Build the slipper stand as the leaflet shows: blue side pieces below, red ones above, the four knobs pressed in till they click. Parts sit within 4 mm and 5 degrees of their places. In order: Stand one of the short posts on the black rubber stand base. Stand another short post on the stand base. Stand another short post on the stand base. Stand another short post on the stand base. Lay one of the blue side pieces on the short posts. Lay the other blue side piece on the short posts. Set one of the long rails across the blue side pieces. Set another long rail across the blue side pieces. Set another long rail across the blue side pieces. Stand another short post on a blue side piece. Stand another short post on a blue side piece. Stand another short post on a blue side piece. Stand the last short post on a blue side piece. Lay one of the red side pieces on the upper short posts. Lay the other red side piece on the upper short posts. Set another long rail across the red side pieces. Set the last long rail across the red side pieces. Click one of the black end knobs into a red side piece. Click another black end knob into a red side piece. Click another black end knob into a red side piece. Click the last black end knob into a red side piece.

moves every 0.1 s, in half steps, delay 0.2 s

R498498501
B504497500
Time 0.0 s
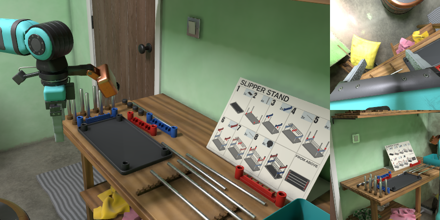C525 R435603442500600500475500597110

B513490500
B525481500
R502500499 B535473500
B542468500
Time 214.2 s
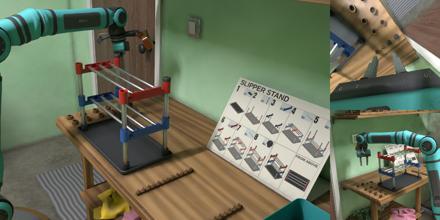C525 R456621612507600501487500599039

R523608523498502512500
R514600513
R509584507500500504500
R503560503
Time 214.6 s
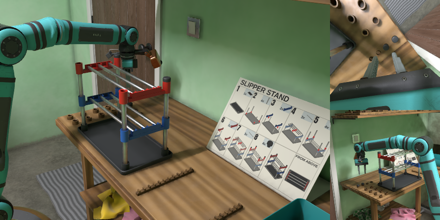C525 R461641617500600500489500599039

R500538500
R499516498
hold
hold
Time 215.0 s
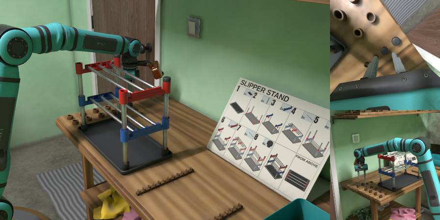C525 R462650617499600500489500599039

hold
R499510498499502498497
R497524499
R497542499
R497548499
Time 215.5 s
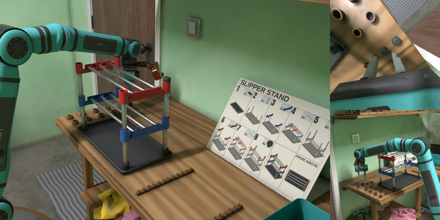C525 R462652617499600500490500599039

R499544498
R499530498
hold
hold
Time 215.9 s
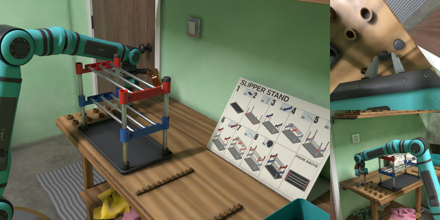C525 R462661617499600500490500599036

hold
R499498498499500498464
hold
hold
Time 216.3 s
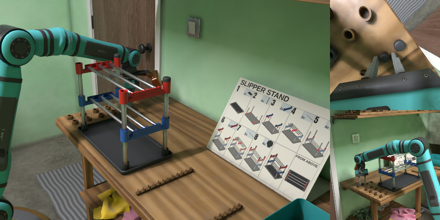C525 R462661617500600499490501599025

hold
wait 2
R497482499
R497462499
R497426497
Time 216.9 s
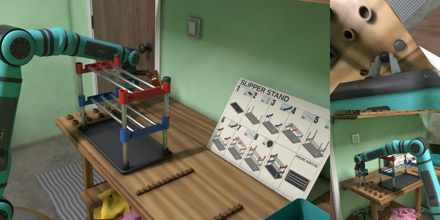C525 R462661617500600499490501599025

R493396494
R486376488
R477370482498500501500
R469370472497500499500
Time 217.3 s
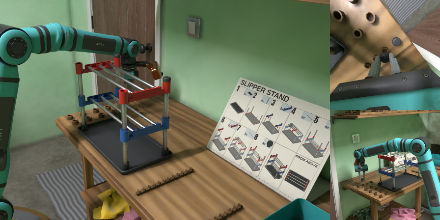C525 R461645617500600499490501599025

R463374464
R456378453497498499500
R450386445496498500500
R447394436
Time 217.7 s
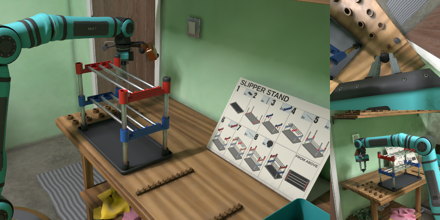C525 R454622611501600498490502599025

R443402427
R441408417
R440416410
R441424403
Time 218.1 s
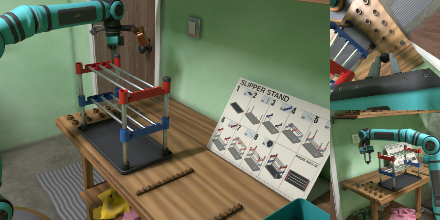C525 R444603598501600497489503599025

R444432398500500500500
R443440392
R444446389503500501500
R445456386503500503500
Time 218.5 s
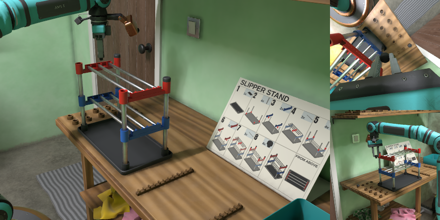C525 R434591580501600497489503599025

R448464387
R454476398503500501500
R462486416503500501500
R475502447
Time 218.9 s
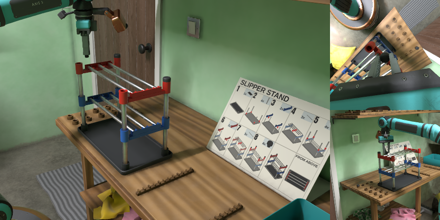C525 R424584560500600500489500599025

R486510473
R494510492500500500500
hold
hold
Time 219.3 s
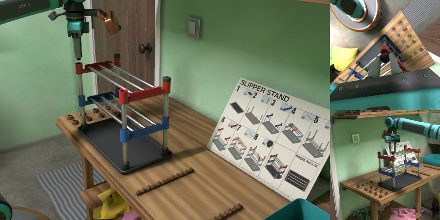C525 R421585553500600500489500599025

hold
R497502499
R497506499
R497510499
R497510499
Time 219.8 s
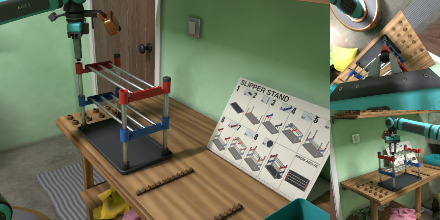C525 R421586553500600500489499599025

R497510499
R497510499
R497512499
R497512497
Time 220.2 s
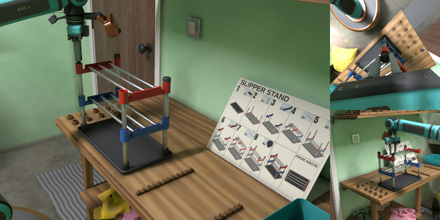C525 R421588553500600501489499599025

R497512497
R499510498
R499510498
R500514500
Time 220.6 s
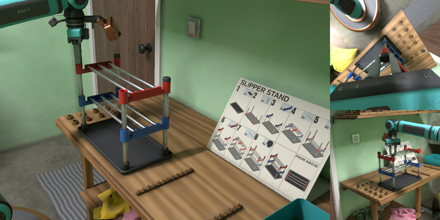C525 R421591553500600501489499599025

R498518501
R498518501
hold
hold
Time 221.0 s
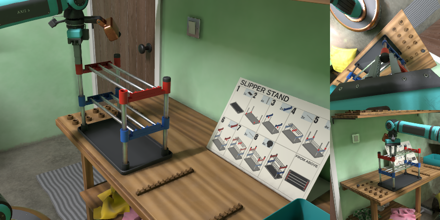C525 R421591553500600501489499599025

R500508500
R500500500498500501524
hold
R497498499
hold
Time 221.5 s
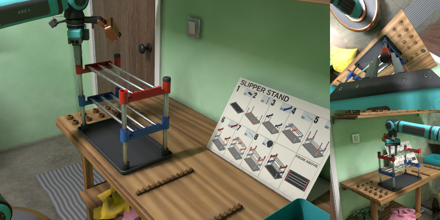C525 R421592553499600500489500599049

R497492499
R497482499
R499466503
R504454516
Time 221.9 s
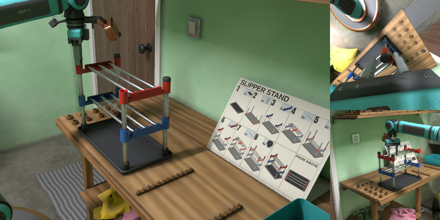C525 R421590553499600500489500599049

R513452536
R526470567498500501500
R537494593
R543522610496500502500
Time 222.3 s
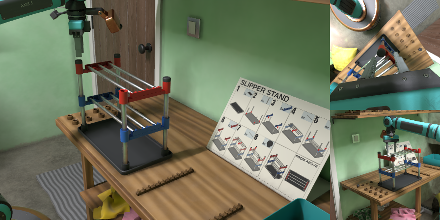C525 R423583559500600500489500599049

R544540614
R543554610
R540560605500502500500
R540568600
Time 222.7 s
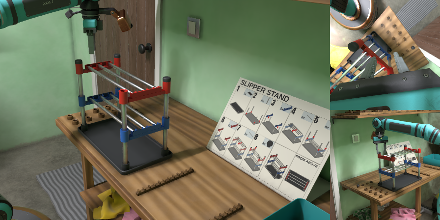C525 R432589580499600498489502599049

R540572598
R540578594
R538582590
R539586586
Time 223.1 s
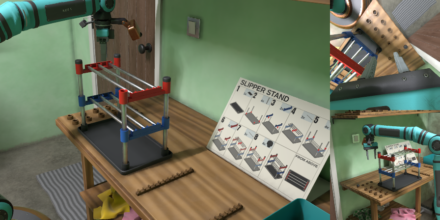C525 R440602599499600497490503599049

R539590581
R538596575
R536600569504500498500
R533606562
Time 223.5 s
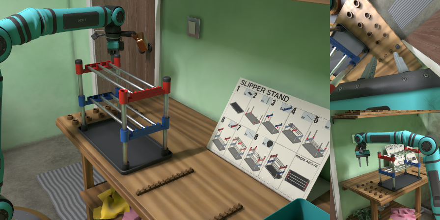C525 R447620614499600497490503599049

R530608555
R522604543
R516590528
R508566514504500498500
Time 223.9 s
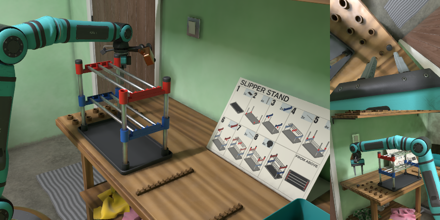C525 R453640625499600498490502599049

R502544506
R500520500
hold
hold
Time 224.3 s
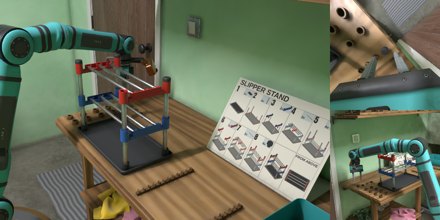C525 R454650627499600500490500599049

hold
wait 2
R497510499
R497526499
R499544498
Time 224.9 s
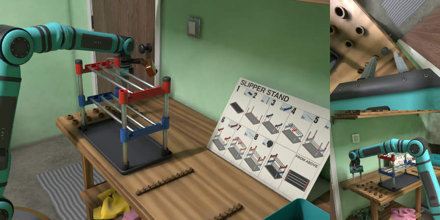C525 R454651627500600500490500599049

R499550498
R498542496
R499528498
hold
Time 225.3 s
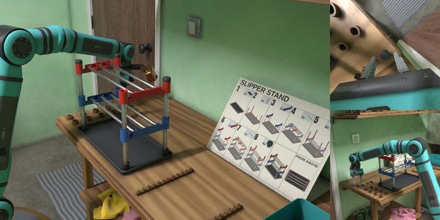C525 R454659627500600500490500599049

R499504498
hold
R497498499500498500460
R497496499500498500460
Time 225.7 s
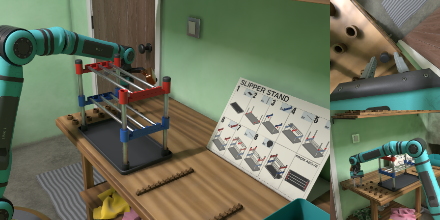C525 R454661627500600500490500599049

R499496498500500500464
hold
hold
R499498498502500499500
hold
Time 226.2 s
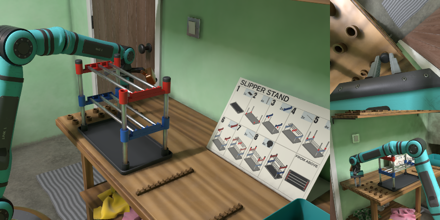C525 R454661627499600499490501599025

hold
hold
R499482498
R499464498
R502432495
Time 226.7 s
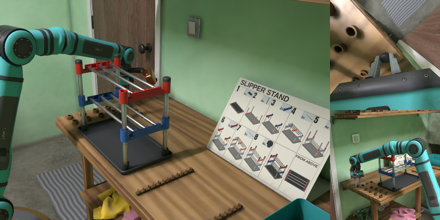C525 R454661627500600500489500599025

R508408488501498497500
R519390474
R528386460502496495500
R536392446503496492500
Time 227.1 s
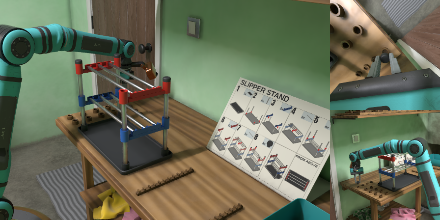C525 R455649626500600500489500599025

R540396435502494490500
R541404424504494490500
R543410417504494490500
R538418410504494490500
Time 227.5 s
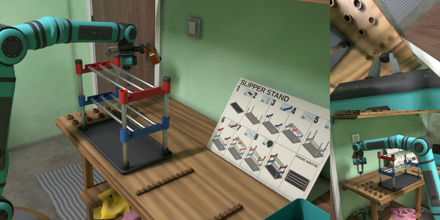C525 R462630617505600502486498599025

R535422404504492490500
R531428400505494491500
R529430394505494491500
R524434392504496494500
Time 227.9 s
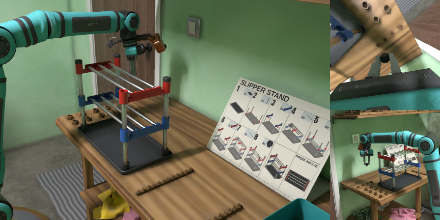C525 R469615600511599506481496598025

R520438389504496494500
R518440388502496495500
R514444385502496495500
R512446384501498497500
